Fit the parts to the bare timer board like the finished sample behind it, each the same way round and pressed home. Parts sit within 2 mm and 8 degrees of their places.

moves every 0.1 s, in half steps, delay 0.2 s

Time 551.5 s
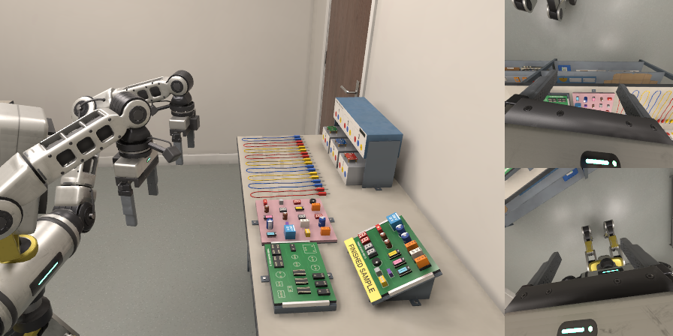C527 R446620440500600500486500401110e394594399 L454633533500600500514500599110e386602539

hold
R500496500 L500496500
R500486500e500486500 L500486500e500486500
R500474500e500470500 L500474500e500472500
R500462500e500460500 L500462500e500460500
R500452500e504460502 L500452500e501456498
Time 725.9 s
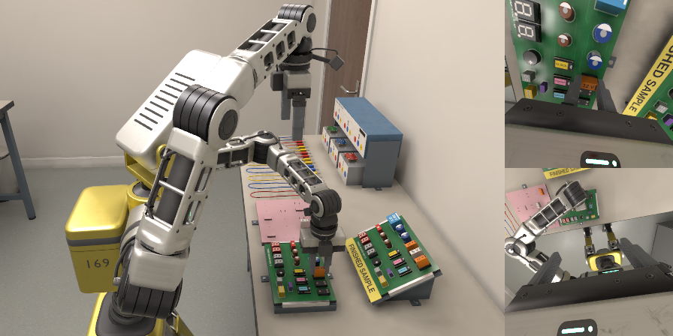C527 R524582461500600500512500401110e486556408 L549690471501600500600499508027e513625532

L500514500
L500506500
L500500500
L500498500
Le501492498
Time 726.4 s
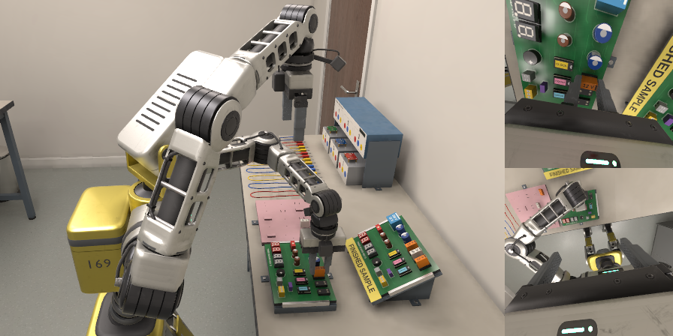C527 R525582462500600500512500401110e486556408 L549690471500600500600500508027e513625532

hold
hold
L500498500500500500510
L500498500500500500506
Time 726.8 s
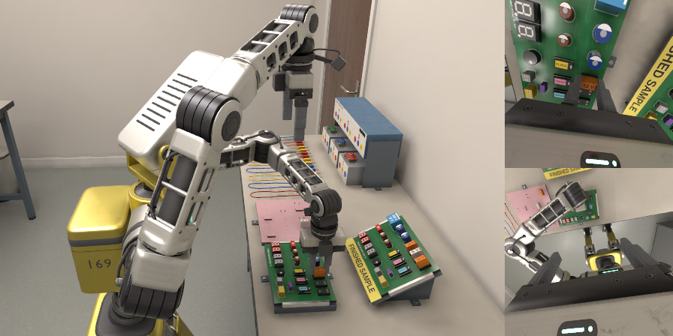C527 R525582462500600500512500401110e486556408 L549690471500600500600500508027e513624532

hold
hold
L500498500
L500484500
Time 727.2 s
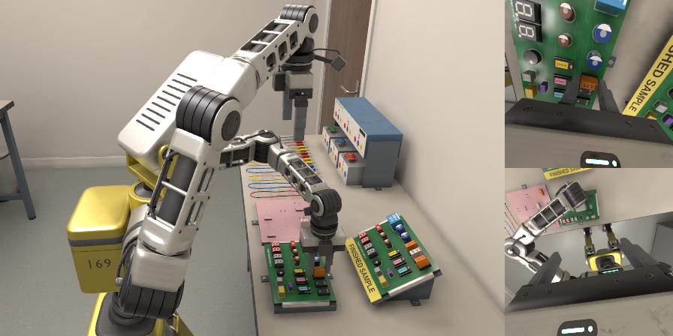C527 R525582462500600500512500401110e486556408 L549689471500600500600500508033e513624532

L500470503
L500472516
L498482536
L498490567
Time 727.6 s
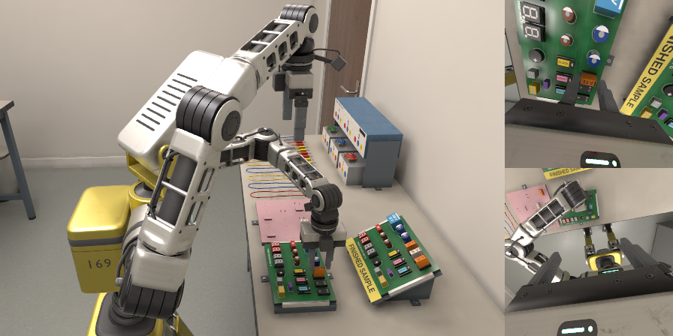C527 R525582462500600500512500401110e486556408 L549685471500600500600500508033e513622533

L497496592
L497500608e444498568
L496502615500500500503e440496564
L496502618e438496557
